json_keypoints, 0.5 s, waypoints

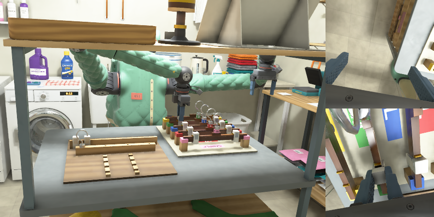R 543 109 91, 0 0 -100, 100 1 0, 20. L 516 565 208, 0 0 -100, 0 -100 0, 110. Base. Camera 1830 -345 500, -93 26 -26, 26 97 5
{"right": {"points": [543.6, 109.1, 211.4, 523.4, 108.6, 91.5, 563.3, 109.0, 91.4]}, "left": {"points": [516.2, 564.6, 328.1, 515.9, 499.7, 208.1, 515.9, 629.7, 208.2]}, "base": [0.0, 0.0, 0.000]}

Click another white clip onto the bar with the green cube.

{"right": {"points": [542.6, 109.1, 191.0, 532.3, 108.8, 71.0, 552.8, 109.0, 71.0]}, "left": {"points": [515.2, 564.5, 328.6, 514.9, 499.5, 208.6, 514.9, 629.5, 208.6]}, "base": [0.0, -0.1, 0.000]}
